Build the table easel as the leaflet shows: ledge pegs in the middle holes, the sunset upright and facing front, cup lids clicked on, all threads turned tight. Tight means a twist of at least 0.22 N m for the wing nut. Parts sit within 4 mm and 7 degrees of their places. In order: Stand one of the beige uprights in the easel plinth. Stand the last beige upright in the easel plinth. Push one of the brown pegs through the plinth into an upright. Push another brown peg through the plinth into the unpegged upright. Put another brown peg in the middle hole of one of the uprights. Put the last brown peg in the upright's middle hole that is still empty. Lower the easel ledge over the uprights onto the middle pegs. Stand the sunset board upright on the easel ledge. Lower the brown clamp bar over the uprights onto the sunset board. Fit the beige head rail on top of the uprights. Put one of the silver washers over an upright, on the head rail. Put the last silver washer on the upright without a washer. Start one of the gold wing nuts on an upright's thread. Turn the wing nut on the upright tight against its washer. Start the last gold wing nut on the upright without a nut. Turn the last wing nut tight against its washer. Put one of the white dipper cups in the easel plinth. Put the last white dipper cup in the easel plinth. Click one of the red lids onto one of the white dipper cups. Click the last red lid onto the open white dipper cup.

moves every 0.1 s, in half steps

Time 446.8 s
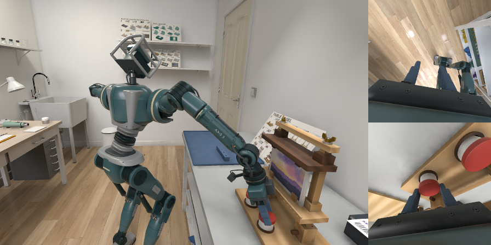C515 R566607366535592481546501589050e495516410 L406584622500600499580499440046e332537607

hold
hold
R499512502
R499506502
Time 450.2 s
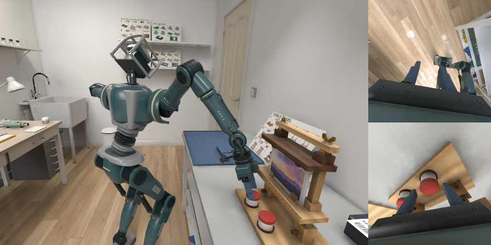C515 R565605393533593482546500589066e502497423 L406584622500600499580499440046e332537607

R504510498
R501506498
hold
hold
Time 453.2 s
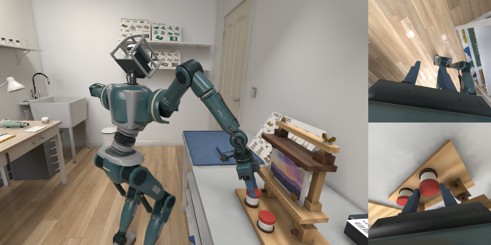C515 R565604393533593482546500589050e502497423 L406584622500600499580499440046e332537607

R501514498
R501512498
R501508498
R500506500
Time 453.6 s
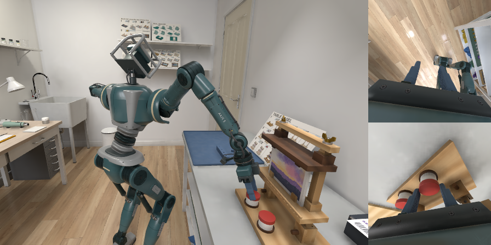C515 R565607393533593483546500589050e503498422 L406584622500600499580499440046e332537607

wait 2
R501506498
hold
R501508498
hold
R501510498
R501510498500500503516
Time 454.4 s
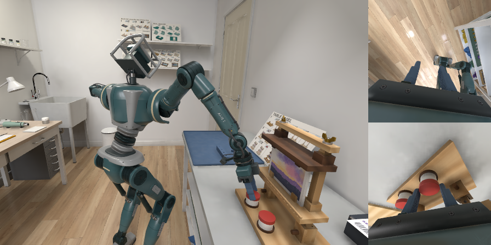C515 R565607393533593482546500589050e503498422 L406584622500600499580499440046e332537607

hold
R501508498500500500500
hold
R499498502
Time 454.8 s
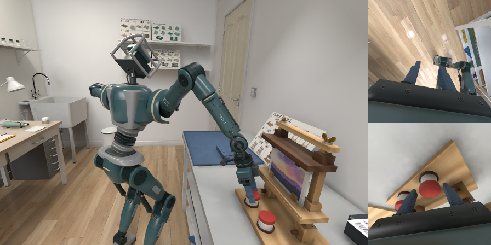C515 R565608393533593483546500589066e503499422 L406584622500600499580499440046e332537607

R499494502
R498490503
R492476504
R483464505
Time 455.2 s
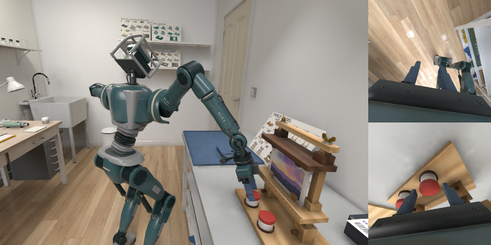C515 R565606393533593482546500589066e502497423 L406584622500600499580500440046e332537607

R472458500502500504500
R461458492505500509500e452480500
R444466481509500515500e448488495
R432476470509500520500e475482509
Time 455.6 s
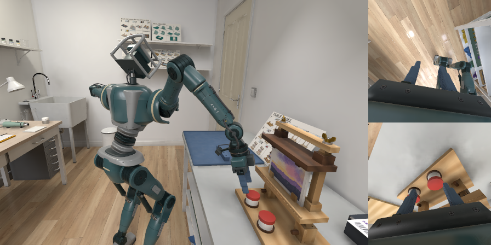C515 R556597392527595485546500589066e492493423 L406584622500600499580500440046e332538607

R430482465511500521500e507478521
R436484468512500520500e514482518
R453488476509500515500e508492509
R471494485504500508500e502498504
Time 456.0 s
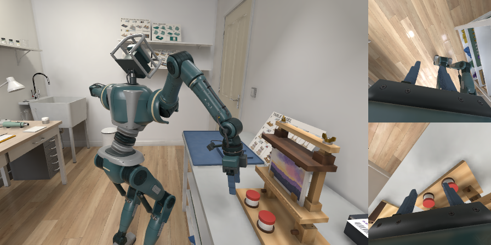C515 R542593385513599493546500589066e493489426 L406584622500600499580499440046e332537607

R488498493501500506500
hold
R500500500
hold
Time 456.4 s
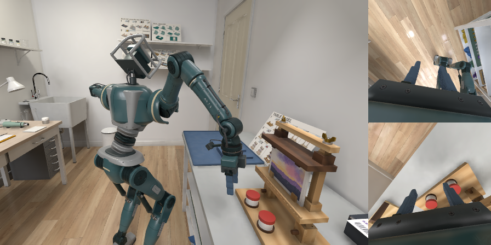C515 R541593384511599494546501589066e493489426 L406584622500600499580500440046e332538607

hold
hold
hold
hold
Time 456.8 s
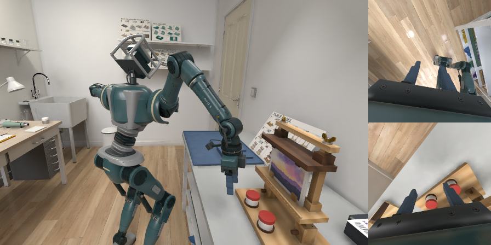C515 R541593384511599493546501589066e493489426 L406584622500600499580499440046e332538607

hold
hold
hold
hold
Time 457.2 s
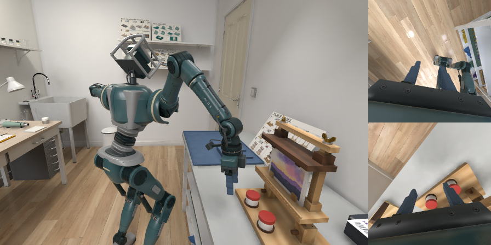C515 R541593384511599493546501589066e493489426 L406584622500600499580499440046e332538607

done
